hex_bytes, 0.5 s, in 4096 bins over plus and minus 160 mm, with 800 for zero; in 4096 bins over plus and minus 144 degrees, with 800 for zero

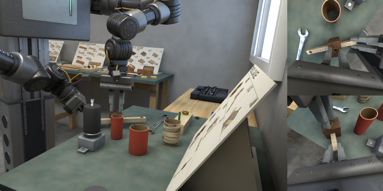R -151 274 756, 68 71 20, 29 -1 -96, 15. L -83 235 778, 0 100 0, -99 0 16, 21. Camera 306, 1 23 97, 100 -6 0

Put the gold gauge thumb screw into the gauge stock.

800800800800800800FFF63E4E06797DF80071DAFF
